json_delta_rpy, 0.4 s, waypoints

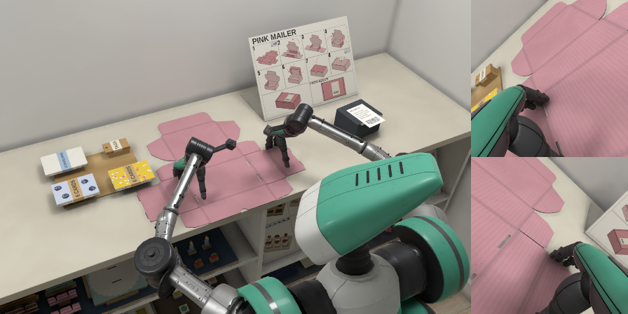R 715 -172 821, -12 0 -99, 99 1 -12, 96, tips 15 -12 123, 21 106 124, 5 109 125, -13 107 122, -28 104 102. L 696 128 825, -13 0 -99, -99 -2 13, 96, tips 15 12 123, 21 -106 124, 4 -107 125, -13 -107 122, -28 -104 102. Base. Camera -312 510 1890, 67 -34 -66, -44 -90 2

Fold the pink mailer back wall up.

{"right": {"position": {"x": -20.5, "y": -20.8, "z": -3.2}, "rotation": {"roll": 0.2, "pitch": 1.1, "yaw": -0.8}, "thumb": {"thumb_x": -0.1, "thumb_y": 0.0, "thumb_z": 0.0}, "index": {"index_x": 0.0, "index_y": -0.5, "index_z": 0.2}, "middle": {"middle_x": -1.0, "middle_y": -6.0, "middle_z": 1.0}, "ring": {"ring_x": 0.0, "ring_y": -0.1, "ring_z": 0.0}, "little": {"little_x": 0.0, "little_y": -0.1, "little_z": 0.1}}, "left": {"position": {"x": -17.9, "y": -19.8, "z": -2.5}, "rotation": {"roll": 0.0, "pitch": 0.7, "yaw": -0.9}, "thumb": {"thumb_x": 0.0, "thumb_y": -0.1, "thumb_z": 0.0}, "index": {"index_x": 0.0, "index_y": 0.1, "index_z": 0.0}, "middle": {"middle_x": 0.9, "middle_y": 2.3, "middle_z": 0.8}}, "base": {"forward": -0.1, "left": -0.1, "turn_left": 0.0}}
